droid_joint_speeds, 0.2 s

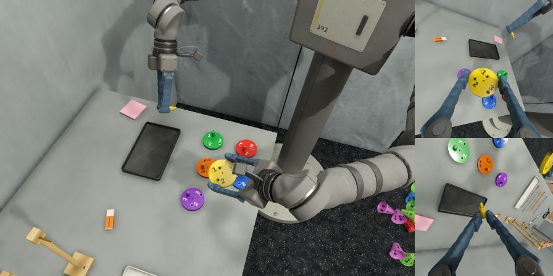R joints 70 59 -59 106 -134 96 -134, 601 -289 224, 41 20 -89, 44 81 38, 10. L joints 72 18 -62 57 -95 88 -72, 659 -23 203, -7 -79 -61, -96 -11 26, 73. Camera 981 185 873, -46 -37 -80, -62 78 -1

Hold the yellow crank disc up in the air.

[-0.05, 0.24, 0.32, 0.70, 0.05, -0.41, -0.19, 1.00, 0.26, -0.27, -0.08, -0.26, 0.24, 0.73, -0.19, 0.51]
